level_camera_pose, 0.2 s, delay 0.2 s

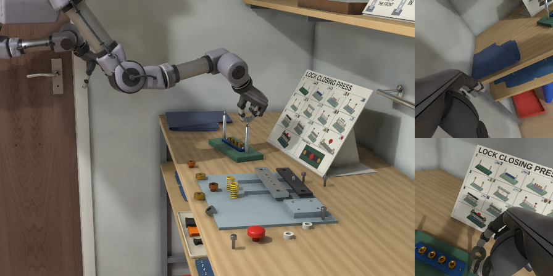R 141 446 1848, -16 94 31, 92 3 39, 11, tips 15 28 124, 22 63 126, 5 45 63, -12 43 56, -28 40 51. L -419 415 2251, 0 100 0, -89 0 -46, 96, tips 15 12 123, 26 -105 124, 5 -106 125, -16 -106 122, -40 -102 103. Base. Camera 589, 0 27 96, 100 -1 0
R535611712484594531592503539011t500500500i500500500m500500500r500500500l500500500 L395604813500600500411500454096t500500500i500500500m500500500r500500500l500500500 B500500500

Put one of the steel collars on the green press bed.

R535615712485593533592501539000t502511498i499489497
